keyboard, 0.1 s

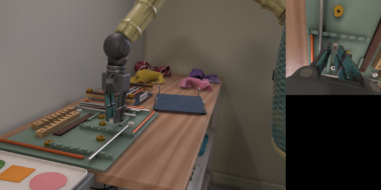R -80 309 929, 0 100 0, -89 0 46, 19. Base. Camera 366, 1 24 97, 100 -5 0

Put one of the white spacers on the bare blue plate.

> d6 r13 w11 x8
